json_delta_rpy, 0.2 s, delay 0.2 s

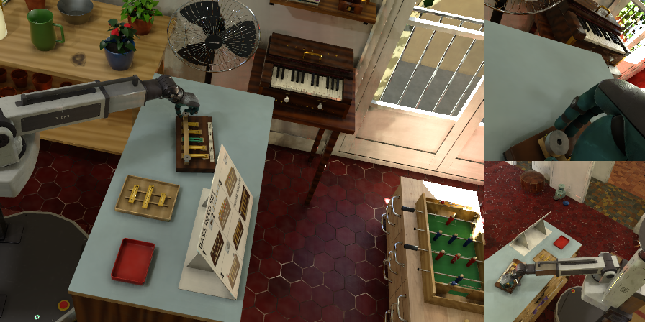R 657 353 69, -2 0 -100, 83 56 -2, 33, tips 15 24 122, 24 71 123, 6 72 123, -8 30 73, -18 31 67. Base. Camera 588 -1172 1584, 14 64 -75, 99 -5 14

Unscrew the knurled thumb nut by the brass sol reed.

{"arm": {"position": {"x": 0.3, "y": 0.5, "z": 0.3}, "rotation": {"roll": 0.0, "pitch": 0.0, "yaw": -22.5}, "grip": 0.34, "ring": {"ring_x": -0.3, "ring_y": 0.3, "ring_z": 1.0}, "little": {"little_x": -1.0, "little_y": 0.6, "little_z": 1.2}}}
